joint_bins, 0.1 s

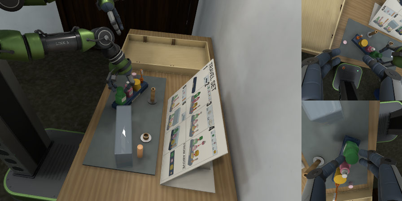R joints -41 11 71 -28 -57 -129, 469 70 119, -7 0 -100, -100 0 7, 32, tips 0 -25 145, 12 24 147, -12 24 146. L joints 34 -15 118 57 -98 74, 421 285 276, 41 -12 -90, 21 -95 22, 50, tips 0 34 145, 12 -33 147, -12 -33 147. Torso joints 831. Base. Camera 653 -553 713, -5 69 -72, 99 13 5

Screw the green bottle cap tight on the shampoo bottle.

128 128 128 128 128 127 63 128 128 128 128 128 128 128 128 128 128 128 128 128 128 128 101 128 128 128 128 128 128 128 128 128 128 128 128 128
